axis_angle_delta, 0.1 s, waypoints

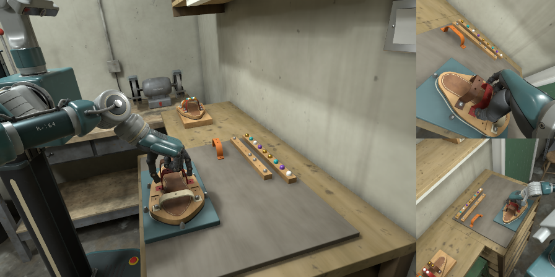R 452 -235 74, 1 -1 -100, 98 22 0, 44, tips 15 10 124, 15 92 125, 6 45 62, -10 43 56, -22 42 51. Base. Camera 560 -780 415, -1 91 -41, 100 -2 -8

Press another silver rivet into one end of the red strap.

position: 0.0 -0.1 0.0; rotation: 1.00 -0.03 0.02 0.9; gripper: 4.8; thumb: 0.0 -0.6 0.0; index: 0.0 -0.2 0.0; middle: 0.0 -0.1 0.6; ring: 0.0 -0.1 0.1; little: 0.0 0.0 0.2
base: 0.0 -0.1 0.0
